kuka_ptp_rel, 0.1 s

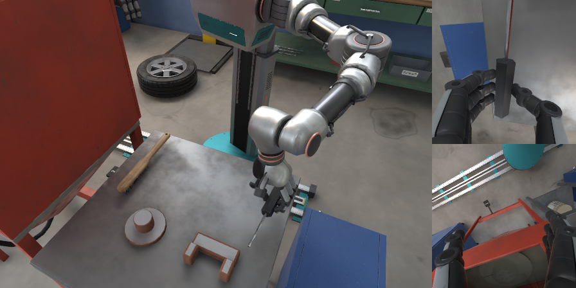R joints 123 52 -99 112 -65 98 150, 418 -237 1167, 0 0 -100, 0 100 0, 126, tips 0 -75 145, 23 74 147, 0 74 147, -23 74 147. L joints 92 69 -100 70 -96 85 -74, 548 601 922, -4 17 -99, 24 -96 -17, 21, tips 0 18 143, 23 -20 146, 0 -20 146, -23 -20 146. Torso joints 688. Base. Camera 949 792 1526, -51 -51 -69, -71 71 0

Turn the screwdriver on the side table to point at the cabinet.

R: PTP_REL {A1 -0.02, A2 0.03, A3 -0.01, A4 -0.03, A5 -0.02, A6 0.00, A7 -0.06}
L: GRIP(6.2)
